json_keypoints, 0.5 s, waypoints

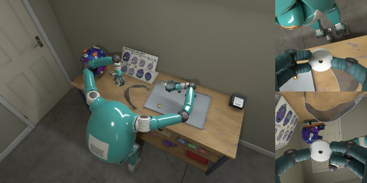R 557 -212 1006, -17 95 -27, -98 -17 5, 30, tips 0 -26 130, 12 21 131, -12 22 130. L 319 134 1073, -43 -30 -85, 22 88 -42, 31, tips 0 25 129, 12 -23 130, -12 -23 130. Base. Camera -421 -523 2211, 52 33 -79, 49 -87 -5
{"right": {"points": [577.6, -325.8, 1038.6, 581.4, -207.9, 1005.1, 532.1, -216.3, 1007.6], "thumb": [0.0, -25.6, 130.2], "index": [11.5, 21.4, 130.8], "middle": [-11.5, 21.7, 130.2]}, "left": {"points": [370.4, 169.3, 1175.7, 324.4, 156.2, 1062.8, 313.3, 111.6, 1083.8], "thumb": [0.0, 24.6, 129.5], "index": [11.5, -23.0, 130.4], "middle": [-11.5, -23.0, 130.2]}, "base": [0.0, 0.0, 0.000]}

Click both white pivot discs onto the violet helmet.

{"right": {"points": [577.8, -325.8, 1038.6, 574.2, -209.2, 1005.4, 539.6, -215.1, 1007.1], "thumb": [0.0, -10.7, 122.9], "index": [11.5, 10.4, 125.8], "middle": [-11.5, 9.6, 125.2]}, "left": {"points": [370.6, 169.4, 1175.6, 322.9, 149.6, 1065.8, 315.1, 118.2, 1080.6], "thumb": [0.0, 10.6, 121.4], "index": [11.5, -11.3, 126.0], "middle": [-11.5, -13.0, 127.2]}, "base": [-1.0, 74.7, 0.001]}
